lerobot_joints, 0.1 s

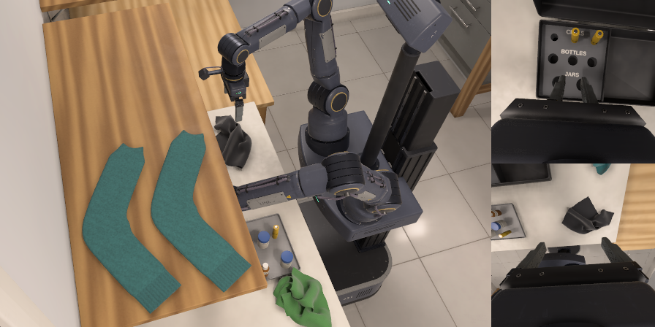R joints -14 11 8 87 -20 90 24, 410 -176 287, 0 0 -100, 0 -100 0, 110. L joints -11 38 -3 85 -32 39 26, 616 171 105, 41 0 -91, 0 -100 0, 30. Torso joints 462. Base. Camera 724 825 1466, -20 -54 -82, -95 30 3
{"right_j1.pos": -13.8, "right_j2.pos": 10.9, "right_j3.pos": 8.4, "right_j4.pos": 87.0, "right_j5.pos": -20.0, "right_j6.pos": 90.1, "right_j7.pos": 23.7, "right_grip.pos": 100, "left_j1.pos": -10.5, "left_j2.pos": 37.6, "left_j3.pos": -3.3, "left_j4.pos": 85.3, "left_j5.pos": -32.2, "left_j6.pos": 39.1, "left_j7.pos": 26.1, "left_grip.pos": 27, "t1.pos": 462.3, "forward.pos": 0.0, "left.pos": 0.0, "turn_left.pos": 0.0}

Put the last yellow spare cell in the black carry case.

{"right_j1.pos": -13.9, "right_j2.pos": 10.9, "right_j3.pos": 8.5, "right_j4.pos": 87.0, "right_j5.pos": -20.1, "right_j6.pos": 90.1, "right_j7.pos": 23.7, "right_grip.pos": 100, "left_j1.pos": -13.1, "left_j2.pos": 32.1, "left_j3.pos": -5.3, "left_j4.pos": 95.1, "left_j5.pos": -34.0, "left_j6.pos": 35.8, "left_j7.pos": 29.8, "left_grip.pos": 30, "t1.pos": 462.3, "forward.pos": 0.1, "left.pos": -0.2, "turn_left.pos": 0.0}
